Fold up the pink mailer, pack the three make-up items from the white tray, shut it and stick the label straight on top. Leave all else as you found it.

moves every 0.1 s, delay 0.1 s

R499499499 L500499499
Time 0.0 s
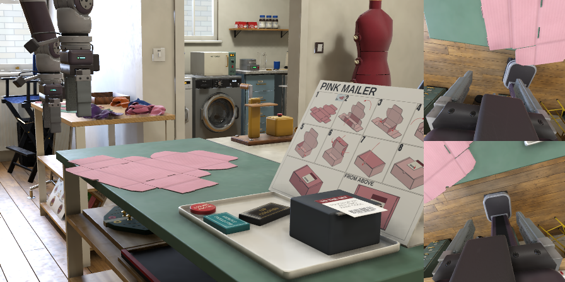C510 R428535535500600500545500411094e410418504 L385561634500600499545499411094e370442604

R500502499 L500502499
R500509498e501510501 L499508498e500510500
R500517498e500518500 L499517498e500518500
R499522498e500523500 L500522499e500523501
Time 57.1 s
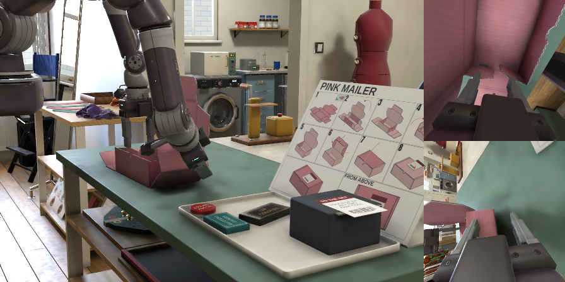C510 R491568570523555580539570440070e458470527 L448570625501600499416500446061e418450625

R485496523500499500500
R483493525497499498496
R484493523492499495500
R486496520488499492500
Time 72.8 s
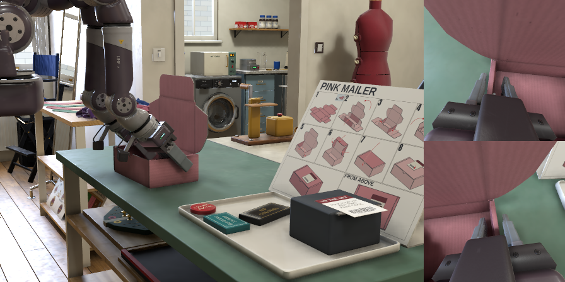C510 R482574584560575527554486417036e436462563 L454577628553576538551508414036e420463607

R494476495501503511500 L497489496483504497500
R496472492496502514500 L497490496483504497500
R497468488492501517500 L497490497483503498500
R498468480490501518500 L496489496482504498500
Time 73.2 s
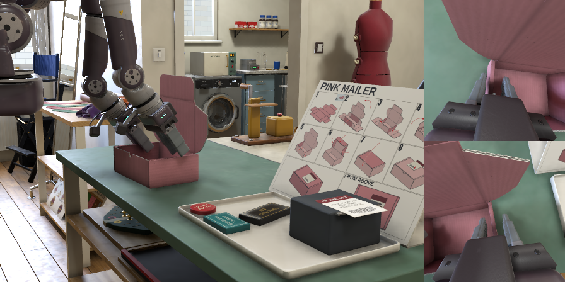C510 R480562581545587521553493416036e432447558 L453572626557580516547484413036e418456617

R500473471488501518500 L495485497484504497500
R503479464488501519500e502485484 L488473504493501497500
R505484460490501520500 L481461512502499496500
R504488458492500520500 L472461521507498496500
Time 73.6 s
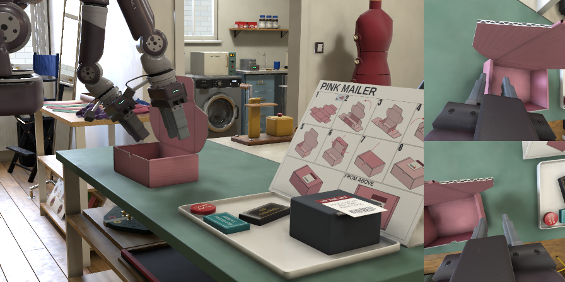C510 R481553567519598507554495416036e432439551 L449561628562579506544472415036e412446624

R504491460493500519500 L465469528509497496500
R503495475495500512500e514504493 L461477533509497496500e477487517
R501498491 L459483536509497496500
L457487537509497496500
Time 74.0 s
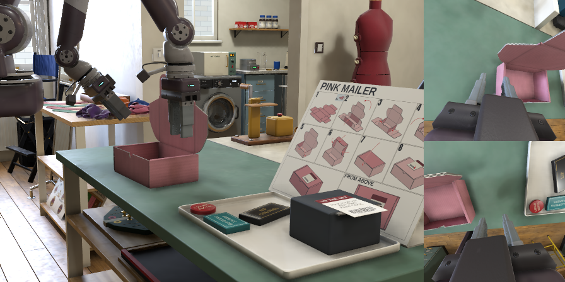C510 R482551556501600501555500417036e437440548 L433550640565574517546480413036e402439632

L459489535508497496500
L473494522506498497500
hold
L499500501501499500500
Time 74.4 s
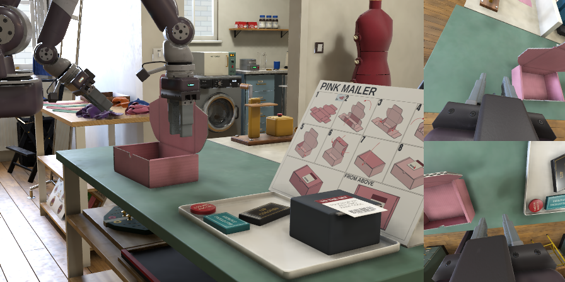C510 R482551557501600500555499417036e438440548 L422547650568569524547485413036e399440642

hold
hold
hold
hold
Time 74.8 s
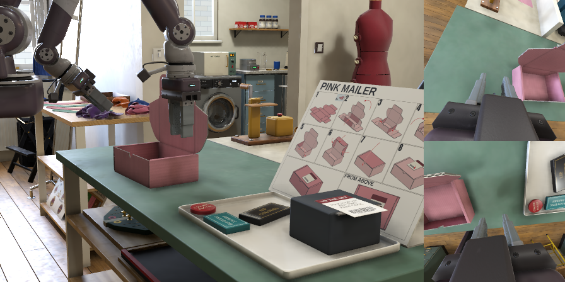C510 R482551556501600500555499417036e437440548 L422547650568569525547485413036e399440641

L497500501
R499500499 L497500501
hold
hold
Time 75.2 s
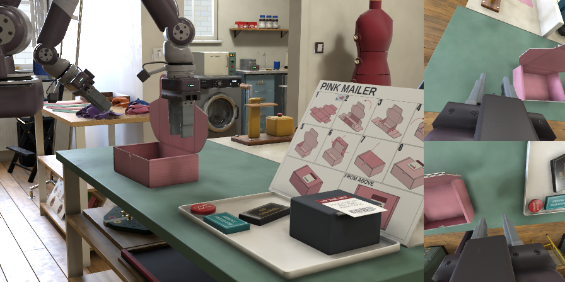C510 R482551556501600500555499417036e438440548 L422547650568569525547485413036e399440642

hold
R514502484500498500500
R530505467500495500500
R537507460500494500500
R537506459500493500510
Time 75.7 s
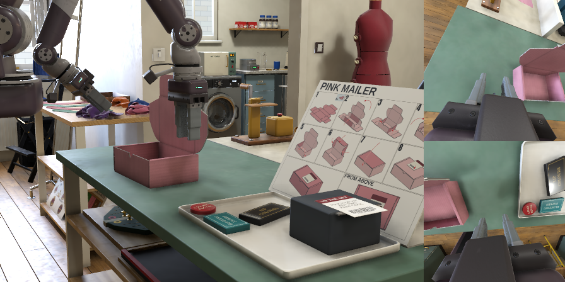C510 R490553548501600501559500419036e445445542 L421547650568569525547485413036e399440642

R536505460500493499500
R535505460499494499518
R536505460499494499500
R536506461499493499515
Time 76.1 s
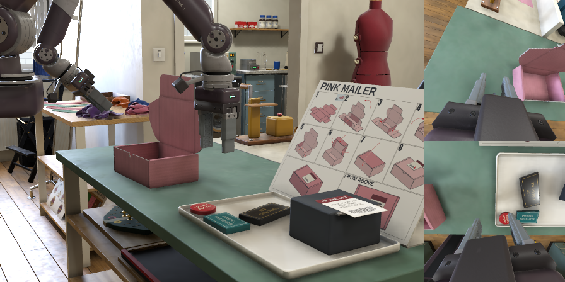C510 R506555531500600501566501425064e454455533 L422547650568569525547485413036e399440642

R536507461499493499500
R534509463499494498500
R525516472500495498500e519531484 Le499500500
R516521482e515528489
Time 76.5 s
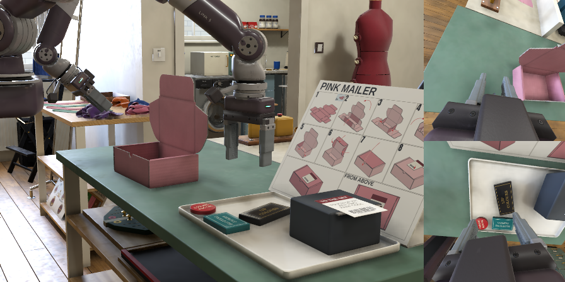C510 R522560515500600501573501432079e463469524 L422547650568569525547485413036e399440642

R508515491499499499500e508518495 Le499500500
hold
hold
hold
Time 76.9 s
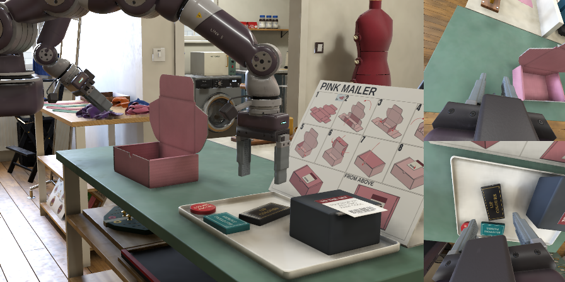C510 R525565511500600501574500433079e465474523 L422547650568569525547485413036e398440642

hold
hold
R500518499
R501534499
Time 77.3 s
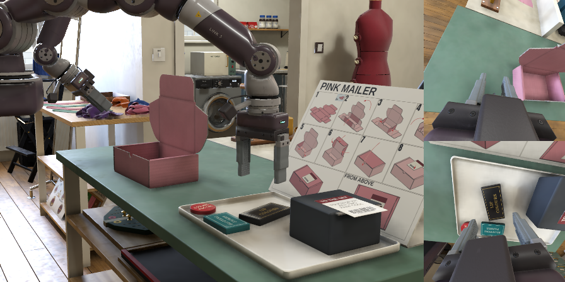C510 R525565511501600501574500433079e466476523 L422547650568569525547485413036e398440642

R500536499
R500529500500499499500
R499523500
R498517500
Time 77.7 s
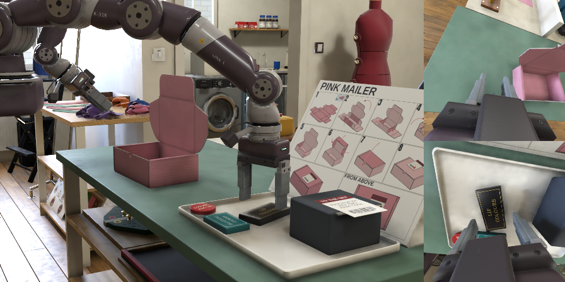C510 R526581511501600501575500434079e467488522 L422547650568569525547485413036e398440642

R498508500
R499502501500500500460
R499499501500500500460
R499499501500500499460
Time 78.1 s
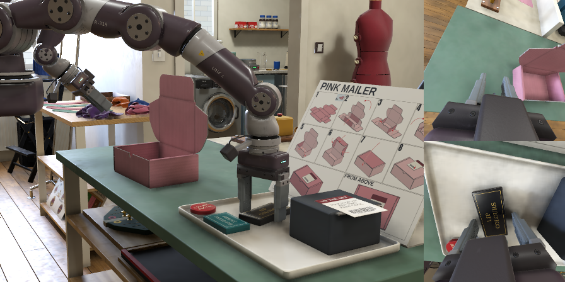C510 R525584511501600501575500434054e467490522 L422547650568569525547485413036e398440642

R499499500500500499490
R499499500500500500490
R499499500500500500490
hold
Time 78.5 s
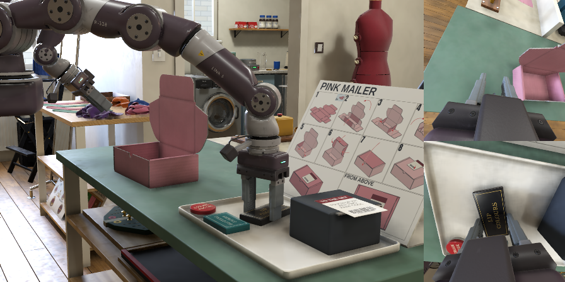C510 R525584511501600501575500434054e467490522 L422547650568569525547485413036e398440642

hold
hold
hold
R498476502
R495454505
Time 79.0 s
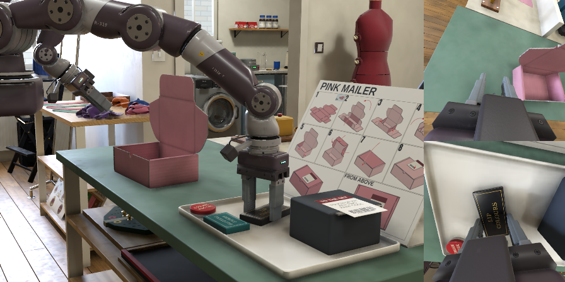C510 R525581511501600501575500434054e467487522 L422547650568569525547485413036e398440642

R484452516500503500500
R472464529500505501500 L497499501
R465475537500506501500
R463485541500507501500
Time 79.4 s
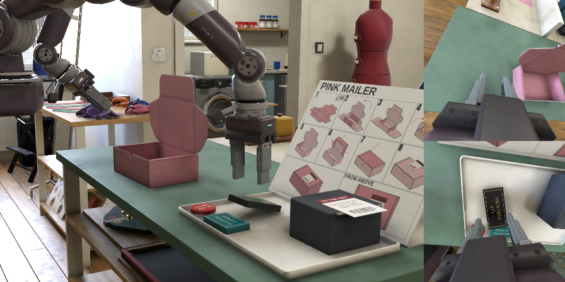C510 R516565521502600500571499429044e461464528 L421547650568569525548485413036e398440642

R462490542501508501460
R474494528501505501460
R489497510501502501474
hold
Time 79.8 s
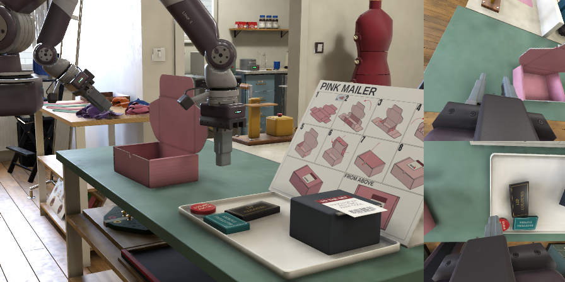C510 R506563533502600500565499424000e456455535 L421547650568569525547485413036e398440642

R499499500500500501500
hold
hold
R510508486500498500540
